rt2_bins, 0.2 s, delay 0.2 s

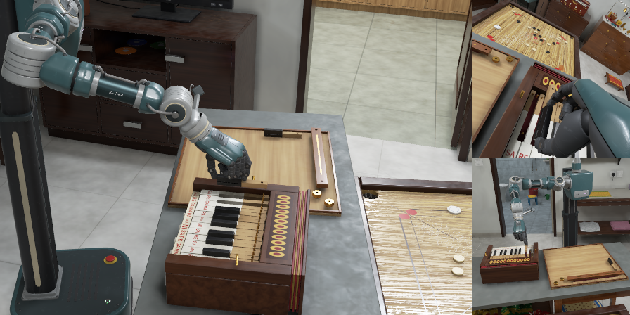R 474 -549 176, 8 17 -98, 94 -34 2, 35, tips 15 12 125, 20 80 125, 6 43 74, -10 40 66, -21 39 60. Base. Camera 311 -1855 960, 12 86 -49, 99 -12 2

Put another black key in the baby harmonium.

0 128 128 122 128 128 128 203 128 128 128 128 128 128 128 128 128 128 128 128 128 128 128 128 128 128
